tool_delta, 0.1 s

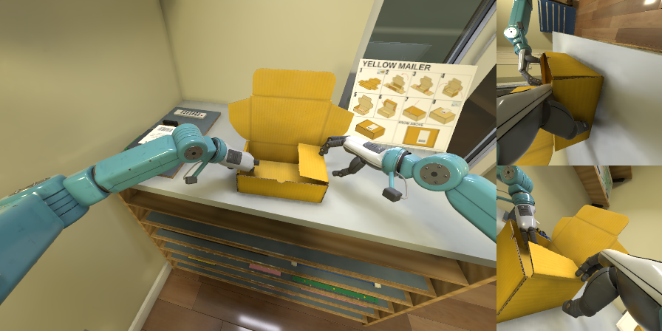R 234 356 399, -36 84 40, -44 -54 72, 51, tips 15 13 125, 22 80 125, 4 80 125. L -14 409 444, 9 74 67, -98 -5 19, 5, tips 15 -39 124, 21 -58 125, 4 -59 125. Base. Head 14 43. Camera 1315, 0 68 73, 100 0 0

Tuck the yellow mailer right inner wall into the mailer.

R508505505503498482499t500500500i499498500m501500500 L512500515500497502495t508478490i499511497m501501500 B500500500
